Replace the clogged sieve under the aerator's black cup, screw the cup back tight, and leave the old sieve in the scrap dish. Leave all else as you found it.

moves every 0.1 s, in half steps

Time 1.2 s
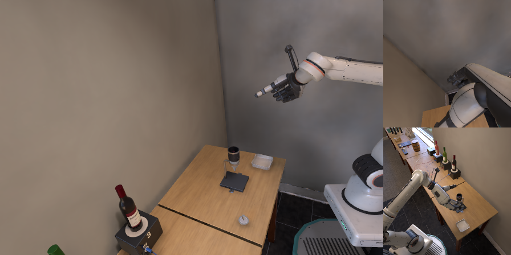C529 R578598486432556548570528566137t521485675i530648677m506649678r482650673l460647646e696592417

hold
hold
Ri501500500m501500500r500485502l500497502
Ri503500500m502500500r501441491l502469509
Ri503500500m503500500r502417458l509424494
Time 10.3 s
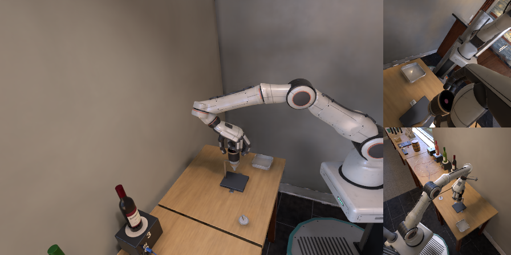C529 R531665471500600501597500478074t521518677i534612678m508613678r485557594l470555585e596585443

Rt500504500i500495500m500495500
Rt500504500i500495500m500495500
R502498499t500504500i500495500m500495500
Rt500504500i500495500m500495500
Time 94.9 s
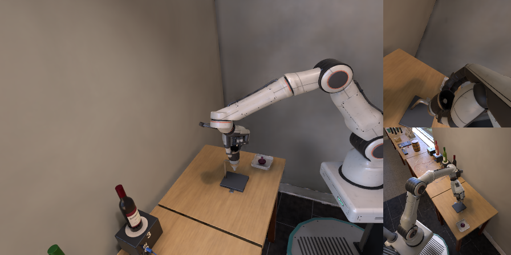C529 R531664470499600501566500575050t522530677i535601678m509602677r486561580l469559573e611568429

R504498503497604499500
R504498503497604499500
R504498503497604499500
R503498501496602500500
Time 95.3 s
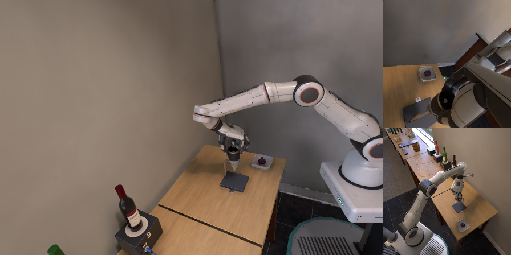C529 R531665470500600502600500506050t521530677i534600678m509602677r486561580l469559573e597582438

R503498501496596500500
R503498501496582500500
R503498501497560502500
R503496501497528502500
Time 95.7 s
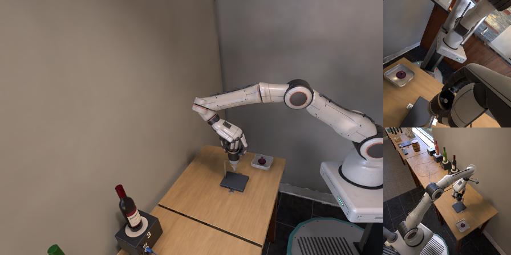C529 R531665470501600501585500447050t520530676i534601678m509602677r486561580l469559573e596587447

R503496501497506502500
hold
hold
hold
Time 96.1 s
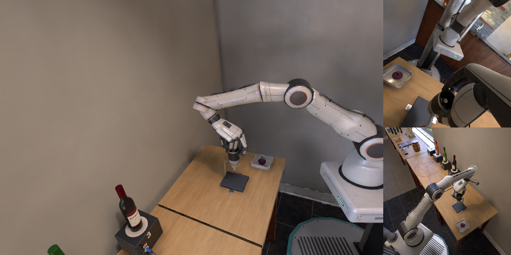C529 R531665470500600500583500444050t520530676i534601678m509602677r486561580l469559573e596587448

hold
hold
R504496500
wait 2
R503496498500502500500t503522495i498488497m500490497
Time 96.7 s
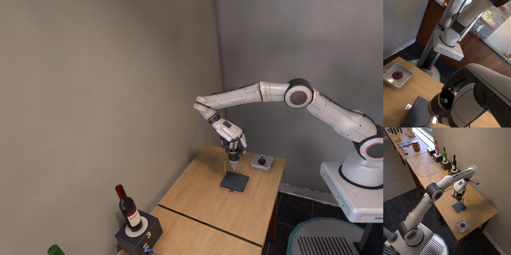C529 R531665470500600500583500444050t520530676i534601678m509602677r486561580l469559573e596587448

Rt500502500i500499500m500499500
R503496501500502500500t500499500i500501500m500501500
R503496501500502500500t500499500i500502500m500501500
Rt500499500i500502500m500502500
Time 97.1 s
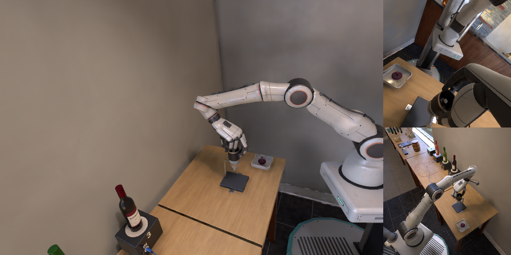C529 R531664471500600500582500443055t520528677i535603678m509604678r486561580l469559573e596587448

R502498499500494500500t500498500i500502500m500502500
R502498499500468500500t501493500i500507500m500507500r500498503l500499502
R503498498500438500500t501495500i499506500m500506500r500499505l500499505
R503498496500416500500t501498500m500502500r500499505l501498504
